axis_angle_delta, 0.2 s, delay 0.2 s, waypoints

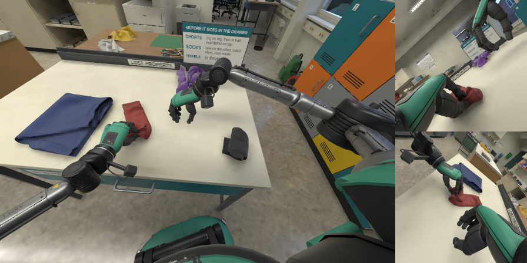R 497 -91 860, -1 0 -100, 47 88 -1, 28, tips 15 25 124, 21 68 126, 4 68 126, -13 69 122, -27 70 109. L 523 95 805, 57 -25 -78, -72 31 -62, 2, tips 17 -36 125, 22 -53 126, 9 -52 126, -13 -48 122, -28 -49 109. Base. Head -17 41. Camera 162 -25 1226, 58 -22 -79, -29 -96 6

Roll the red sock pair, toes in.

right position: 0.0 0.0 0.0; gripper: 2.8; thumb: 0.0 0.1 0.1; index: 0.0 0.0 0.0; ring: 0.0 0.0 0.0; little: 0.0 0.0 0.0
left position: -0.7 0.1 1.2; rotation: 0.36 0.92 0.19 9.6; gripper: 0.0; thumb: 0.3 -3.9 -2.0; index: -0.4 2.4 -1.1; middle: -0.3 1.3 -0.6; ring: 0.0 0.1 -0.1; little: 0.0 -0.1 0.0
base: 0.0 0.0 0.0
